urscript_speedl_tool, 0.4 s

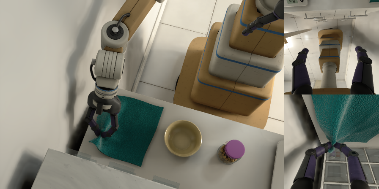R -133 849 212, -20 84 -51, 94 2 -33, 0, tips 0 -6 145, 0 11 146. L 326 643 398, 0 100 0, -95 0 30, 126, tips 0 75 146, 0 -74 147. Camera 1700, -1 93 36, 100 1 0

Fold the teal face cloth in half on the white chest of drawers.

speedl(in_tool([-0.056, 0.107, -0.035, 0.15, 0.00, -0.10]), a=5) # right
rq_move(255) # right
set_thumb([0.000, 0.000, 0.000]) # right
set_index([0.000, 0.000, 0.000]) # right
speedl(in_tool([-0.001, -0.001, 0.000, 0.00, 0.00, 0.00]), a=5) # left
rq_move(0) # left
set_thumb([0.000, 0.000, 0.000]) # left
set_index([0.000, 0.000, 0.000]) # left
